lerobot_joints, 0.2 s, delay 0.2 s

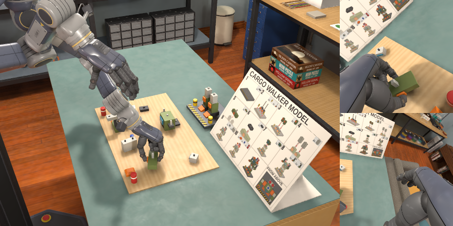R joints -66 83 51 102 -71 -97 -25, 483 -62 411, 0 0 -100, 100 0 0, 96, tips 15 -12 123, 21 106 124, 4 106 125, -13 107 122, -28 104 102. L joints 39 42 -94 86 9 -62 78, 529 90 38, 4 -17 -98, -97 -24 0, 18, tips 15 -24 124, 15 -71 125, 6 -44 70, -10 -40 62, -21 -39 55. Torso joints 697. Base. Camera 827 -809 914, -20 78 -59, 97 25 -1
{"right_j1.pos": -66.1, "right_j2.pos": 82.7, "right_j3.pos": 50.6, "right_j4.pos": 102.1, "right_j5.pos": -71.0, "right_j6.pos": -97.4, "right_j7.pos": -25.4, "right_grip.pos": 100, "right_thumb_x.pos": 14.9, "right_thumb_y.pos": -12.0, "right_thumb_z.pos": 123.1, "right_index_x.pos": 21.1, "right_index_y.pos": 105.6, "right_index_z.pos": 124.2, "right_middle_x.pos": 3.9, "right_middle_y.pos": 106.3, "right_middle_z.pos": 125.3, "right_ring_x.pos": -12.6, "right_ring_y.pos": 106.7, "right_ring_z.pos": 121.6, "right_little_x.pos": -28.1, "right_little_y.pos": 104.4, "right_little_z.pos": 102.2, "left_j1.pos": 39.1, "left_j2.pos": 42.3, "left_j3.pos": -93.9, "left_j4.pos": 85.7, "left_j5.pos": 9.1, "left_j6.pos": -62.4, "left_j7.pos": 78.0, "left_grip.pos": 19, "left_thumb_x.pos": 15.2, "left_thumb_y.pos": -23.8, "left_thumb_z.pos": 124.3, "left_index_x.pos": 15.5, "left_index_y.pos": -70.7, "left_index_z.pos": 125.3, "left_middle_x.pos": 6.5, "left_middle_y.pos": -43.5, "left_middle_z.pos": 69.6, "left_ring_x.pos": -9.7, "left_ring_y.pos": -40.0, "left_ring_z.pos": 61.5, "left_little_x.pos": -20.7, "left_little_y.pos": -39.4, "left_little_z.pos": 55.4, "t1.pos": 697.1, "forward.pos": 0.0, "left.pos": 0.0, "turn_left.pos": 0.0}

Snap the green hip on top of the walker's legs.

{"right_j1.pos": -66.1, "right_j2.pos": 82.7, "right_j3.pos": 50.6, "right_j4.pos": 102.1, "right_j5.pos": -71.0, "right_j6.pos": -97.4, "right_j7.pos": -25.4, "right_grip.pos": 100, "right_thumb_x.pos": 14.9, "right_thumb_y.pos": -12.0, "right_thumb_z.pos": 123.1, "right_index_x.pos": 21.1, "right_index_y.pos": 105.6, "right_index_z.pos": 124.3, "right_middle_x.pos": 3.9, "right_middle_y.pos": 106.3, "right_middle_z.pos": 125.3, "right_ring_x.pos": -12.6, "right_ring_y.pos": 106.7, "right_ring_z.pos": 121.6, "right_little_x.pos": -28.2, "right_little_y.pos": 104.3, "right_little_z.pos": 102.2, "left_j1.pos": 46.5, "left_j2.pos": 47.8, "left_j3.pos": -91.7, "left_j4.pos": 87.0, "left_j5.pos": 16.8, "left_j6.pos": -62.6, "left_j7.pos": 72.9, "left_grip.pos": 4, "left_thumb_x.pos": 16.1, "left_thumb_y.pos": -37.5, "left_thumb_z.pos": 121.3, "left_index_x.pos": 16.9, "left_index_y.pos": -57.6, "left_index_z.pos": 121.9, "left_middle_x.pos": 6.5, "left_middle_y.pos": -43.5, "left_middle_z.pos": 64.8, "left_ring_x.pos": -9.6, "left_ring_y.pos": -40.8, "left_ring_z.pos": 56.9, "left_little_x.pos": -21.0, "left_little_y.pos": -40.2, "left_little_z.pos": 52.3, "t1.pos": 696.8, "forward.pos": 0.1, "left.pos": 0.1, "turn_left.pos": 0.0}
